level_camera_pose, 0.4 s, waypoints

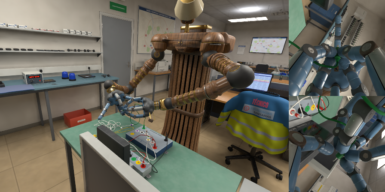R -115 386 870, 48 39 -79, -7 -88 -48, 24, tips 0 -22 163, 148 0 156, 0 22 163, -147 0 157. L -96 376 881, -98 16 -7, 2 -27 -96, 6, tips 0 15 175, 13 -1 177, 3 -11 175, -12 2 176. Base. Camera 661, 2 30 95, 100 -5 0
R471597467548539421493412452024t500500500i500500500m500500500r500500500 L476594470402516493502473404006t500500500i500500500m500500500r500500500 B500500500

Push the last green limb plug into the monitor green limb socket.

R466593476548539421493412452024t500500501r501500500 L477595470402518490505476403000t500490494i479501486m497519488r521498487
